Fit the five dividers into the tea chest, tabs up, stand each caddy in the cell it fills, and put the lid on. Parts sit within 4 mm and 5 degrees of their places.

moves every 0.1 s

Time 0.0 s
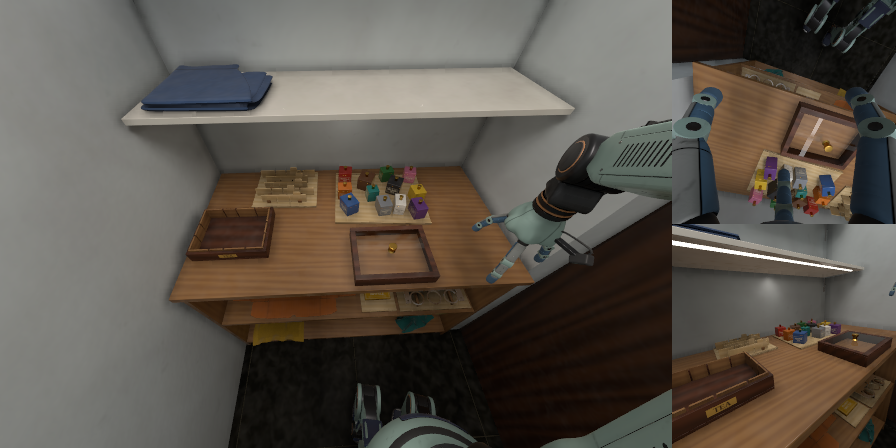C551 R601614320500600500401500517142t500418647i571541647m429541647e563511252

Rt500501500i499500500m501500500
R503503499500502500500t500512500i490494500m510494500
R507507498500505500500
R512511497500509500500t500510499i491495499m509495499
R515514496500512500500t500507499i491495499m509495499
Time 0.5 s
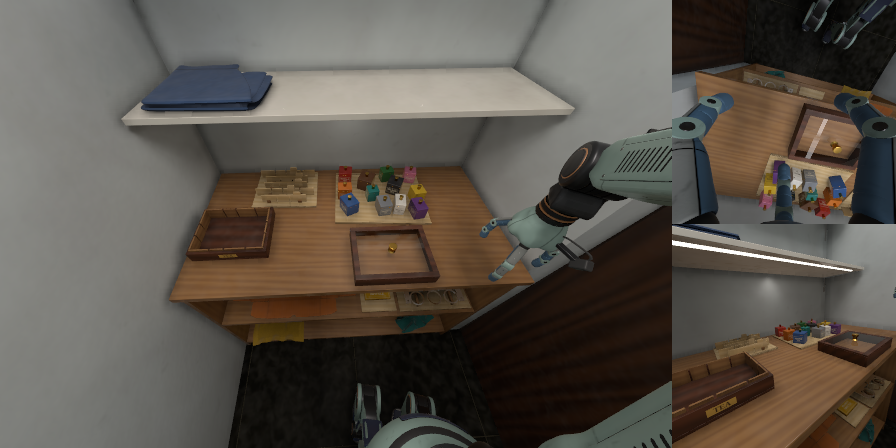C551 R605618319500600500404500526121t500431647i559534647m441534647e565512254

R519518495500515500500t500506500i490495500m510495500
R522521494500517500500t500505500i490494500m510494500
R524521494500518500500t500506500i489494500m511494500
R524522494500519499500t500507500i490494500m510494500
R523522494500518499500t500508500i490494500m510494500
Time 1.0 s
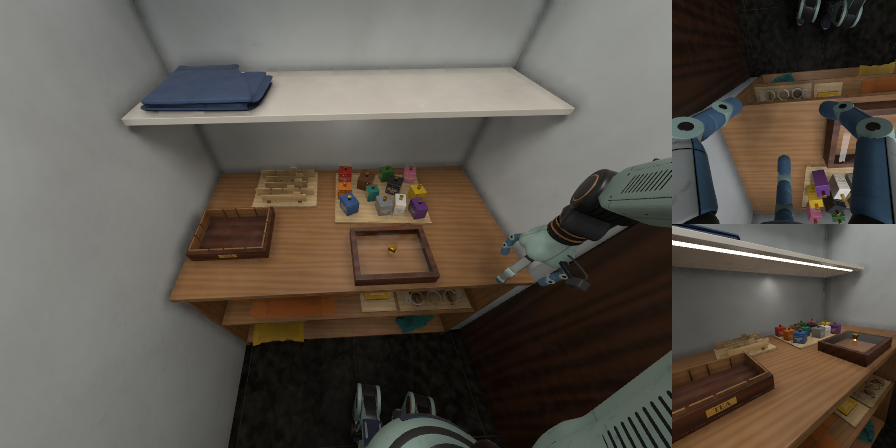C551 R617629315500600500417500556091t500441646i544526647m456526647e571515259

R523522494500518500500t500508500i490494500m510494500
R523521494500518500500t500509500i490494500m510494500
R523521494500517499500t500509500i490494500m510494500
R519518495500515499500t500511500i490494500m510494500
R515515496500512500500t500512500i490494500m510494500
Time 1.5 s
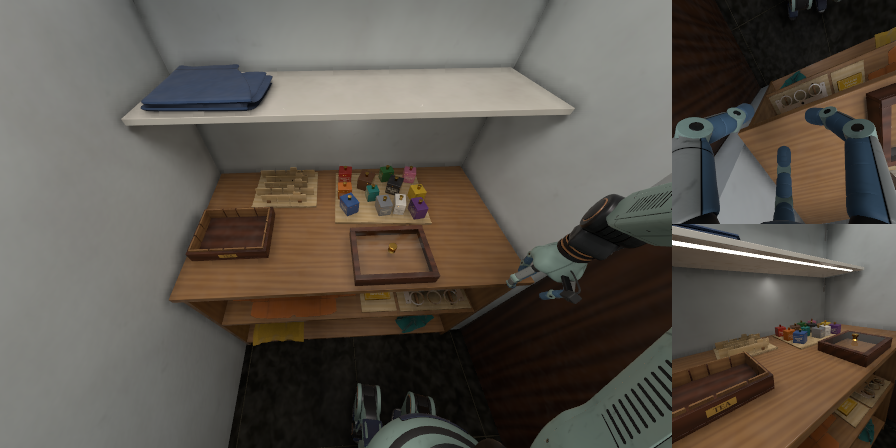C551 R627639312500600500437500577062t500454647i531518647m469518647e580520265

R511511497500509500500t500512500i496497500m504497500
R509507498500507499500t500512500i496498500m504498500
R505504499t500501500
R501502499500501500500t500506498i489494496m511494496
Rt500505500i499500500m501500500
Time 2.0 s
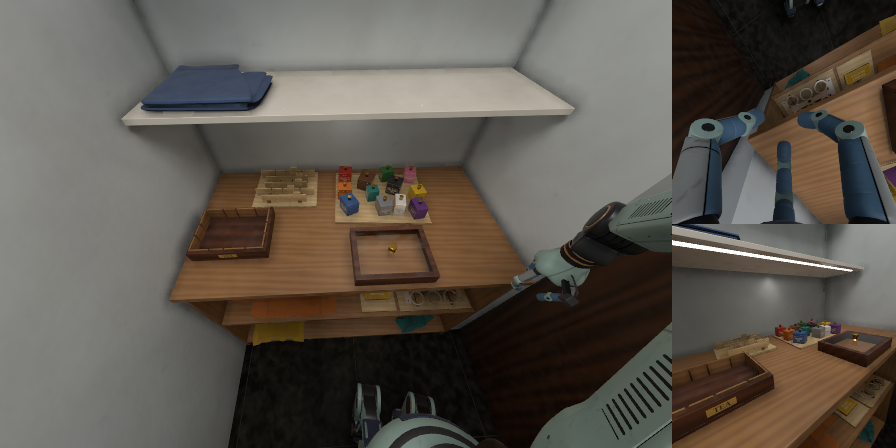C551 R631643311500600500445500584037t500468646i520512645m480512645e584522267

R500500500t500510498i491495497m509495497
Rt500502501i504502502m496502502
R500499500t500500501i504502501
hold
Re497504497
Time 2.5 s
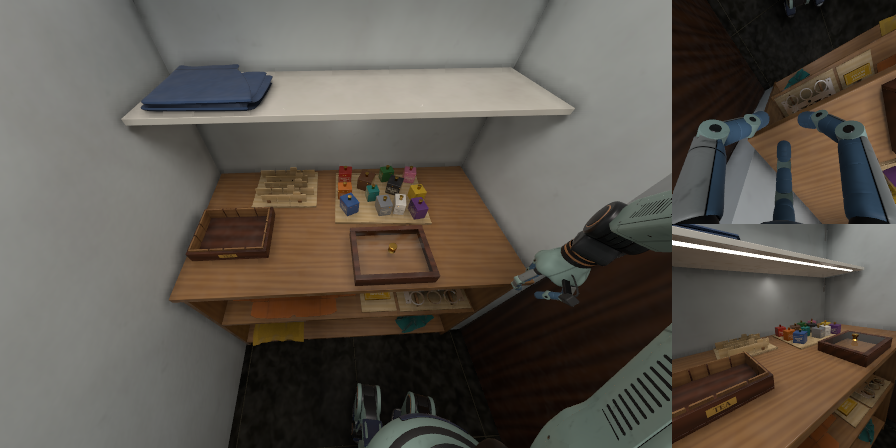C551 R631642311500600500445500584038t500472647i523514646m477513647e583522266

Re495508495
R500499500e494510493
Re493509493
Re493511493
Re493513493
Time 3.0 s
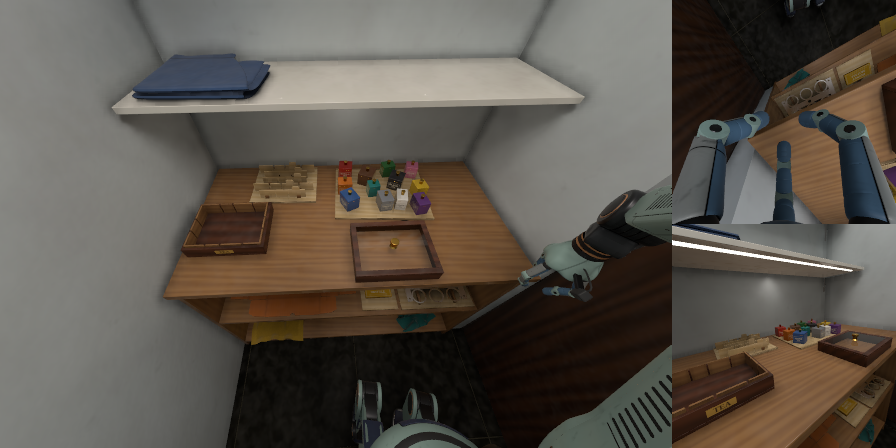C551 R631634311500600500445500584039t500472647i524514646m477514647e580519263

Re492514492
Re492514492
Re493515493
R500500500e493514493
Re493514494
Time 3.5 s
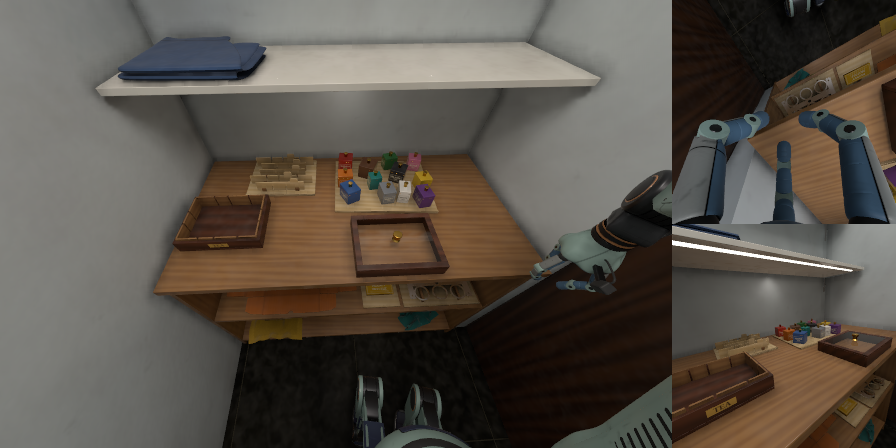C551 R631623310500600500445500584039t500472647i524514646m477514647e576516258

Re493514494
R500500500e493515495
Re493515495
Re494514496
Re495512497
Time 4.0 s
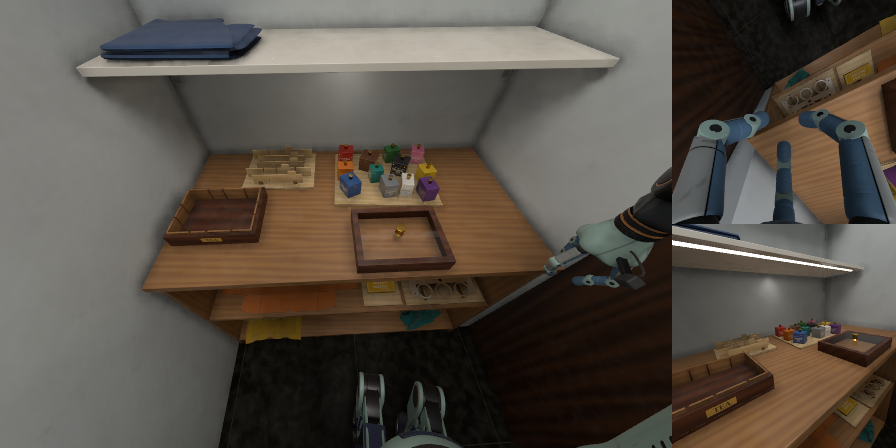C551 R631613308500600500445500584039t500472647i524514646m477514647e573514254

R500501500e496509498
Re497507499
hold
hold
hold
hold
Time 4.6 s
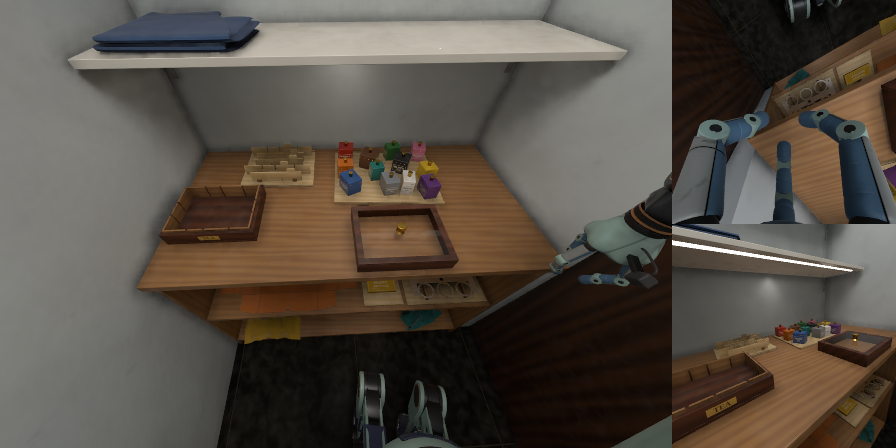C551 R631610307500600500445500584039t500472647i524514646m477514647e571514253

hold
hold
B501502501
B502505502
B503510505
B505515507
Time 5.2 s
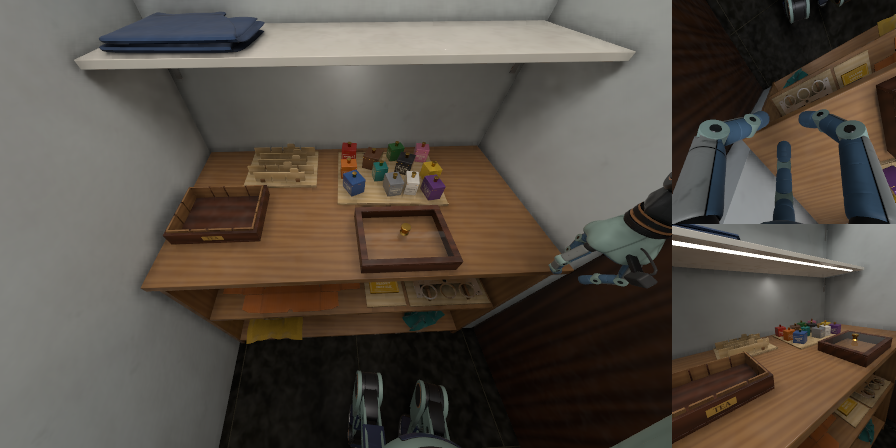C551 R630611307500600500445500584039t500472647i524514646m477514647e572514252

B507519509
B508523511
B510527513
B511530514
B511533515
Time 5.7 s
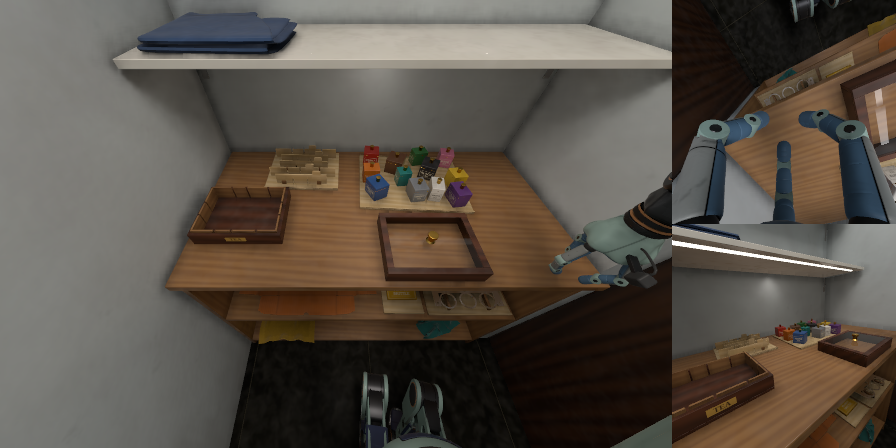C551 R631611307500600500445500584039t500472647i524514646m477514647e573514252

B512535517
B513536517
B513537518
B513538518
B513538518
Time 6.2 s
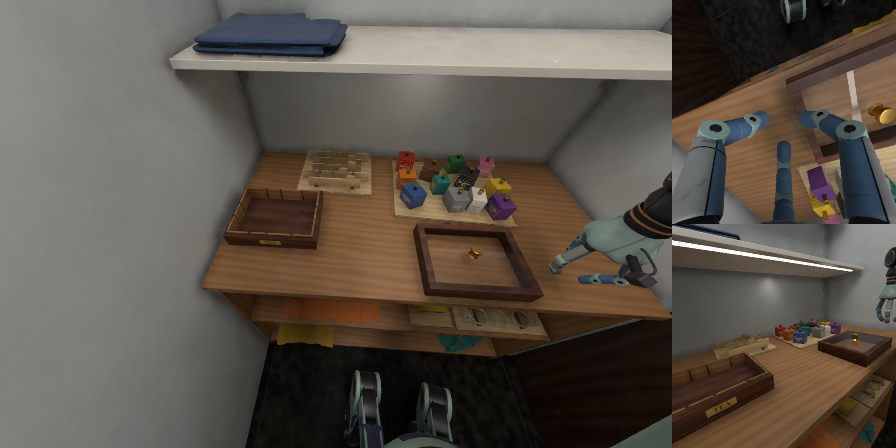C551 R631611307500600500445500584039t500472647i524514646m477514647e573514252

B513537518
B512535517
B511533516
B511530514
B510527513
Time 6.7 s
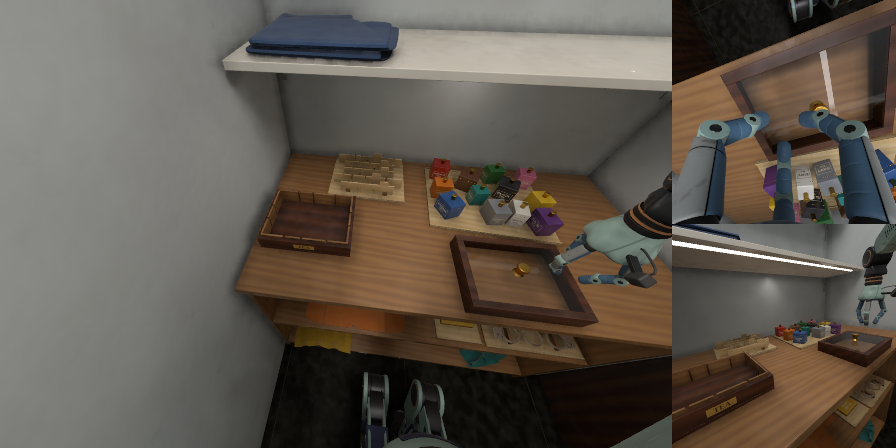C551 R631610307500600500445500584039t500472647i524514646m477514647e573514252

B509524511
B507521510
B505516508
B504511506
B503507503
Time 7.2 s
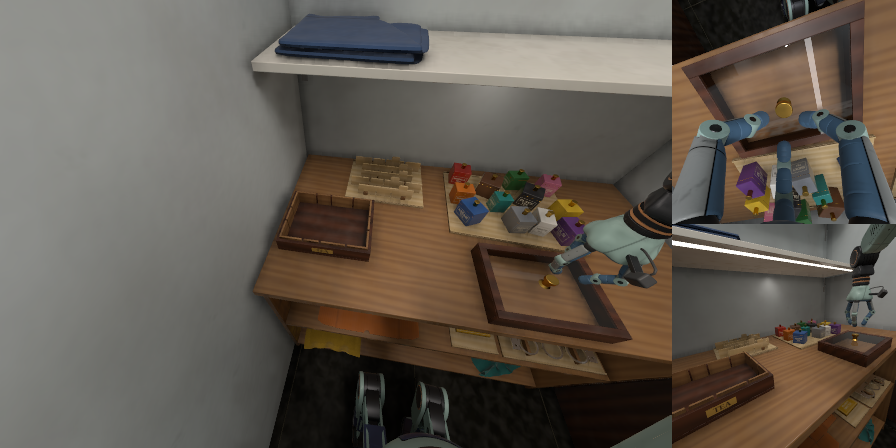C551 R631610307500600500445500584039t500472647i524514646m477514647e572514253

hold
hold
hold
hold
hold
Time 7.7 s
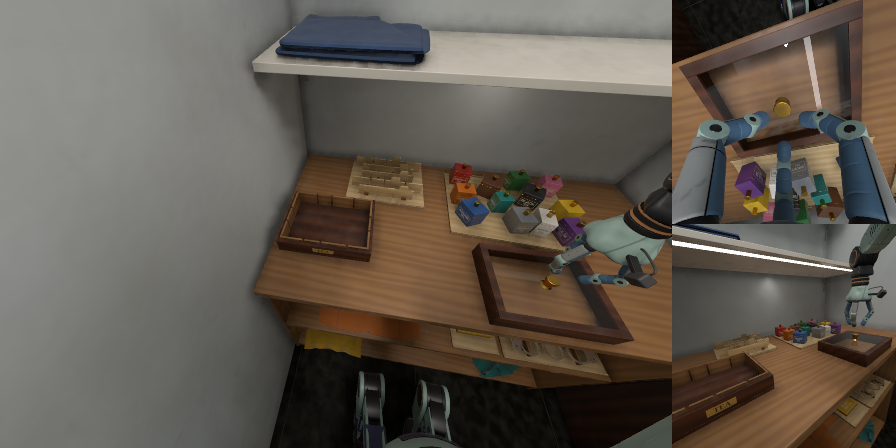C551 R631611307500600500445500584039t500472647i524514646m477514647e571514253

R500501500500503500500
R500502500500507500500
R500503499500510500500
R500503499500512500500
R501504499500515500500
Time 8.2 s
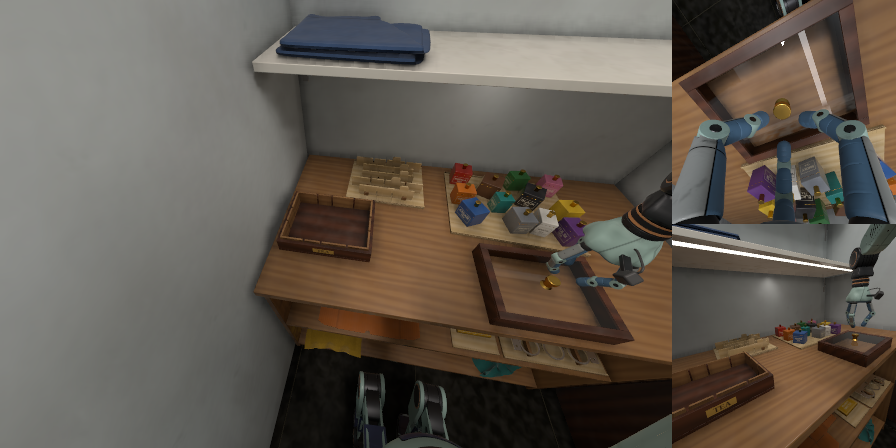C551 R631612307500600500460500592039t500472647i524514646m477514647e572514253

R501504500500517500500
R501505500500518500500
R501505499500518500500
R501505499500518500500
R500504499500517500500
